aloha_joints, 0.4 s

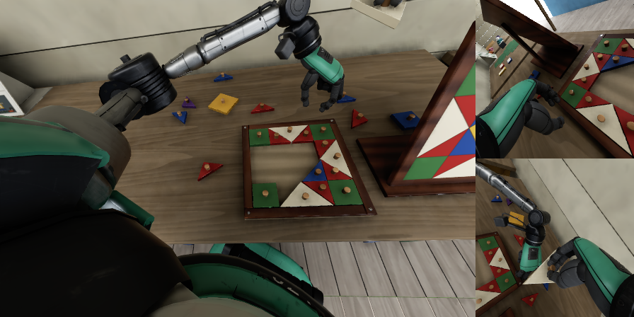R joints 116 23 -74 73 100 -78 -6, 583 6 299, 0 -1 -100, 50 87 -1, 4, tips 14 35 124, 24 56 126, 6 53 126, -10 42 57, -22 41 52. L joints 86 35 -68 84 100 -72 -42, 563 54 84, -1 -1 -100, -9 100 -1, 29, tips 15 -25 125, 24 -69 126, 7 -69 125, -10 -41 65, -22 -40 58. Torso joints 174. Base. Head 30 48. Camera 158 39 402, 41 33 -85, 48 -87 -11
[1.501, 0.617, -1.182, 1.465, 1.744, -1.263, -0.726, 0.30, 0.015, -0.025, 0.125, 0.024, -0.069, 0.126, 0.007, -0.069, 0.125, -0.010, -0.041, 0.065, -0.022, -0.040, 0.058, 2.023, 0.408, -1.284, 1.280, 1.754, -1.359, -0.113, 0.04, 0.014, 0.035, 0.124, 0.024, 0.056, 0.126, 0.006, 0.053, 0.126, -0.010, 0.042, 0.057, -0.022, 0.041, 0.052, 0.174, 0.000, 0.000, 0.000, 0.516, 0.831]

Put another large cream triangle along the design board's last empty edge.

[1.586, 0.420, -1.143, 0.967, 1.767, -1.382, -1.005, 0.31, 0.015, -0.024, 0.124, 0.024, -0.069, 0.126, 0.007, -0.069, 0.125, -0.010, -0.041, 0.065, -0.021, -0.039, 0.059, 1.966, 0.492, -1.332, 1.677, 1.617, -1.252, 0.240, 0.00, 0.015, 0.042, 0.123, 0.022, 0.051, 0.124, 0.006, 0.050, 0.124, -0.010, 0.042, 0.057, -0.022, 0.041, 0.052, 0.174, 0.000, 0.000, 0.000, 0.516, 0.831]
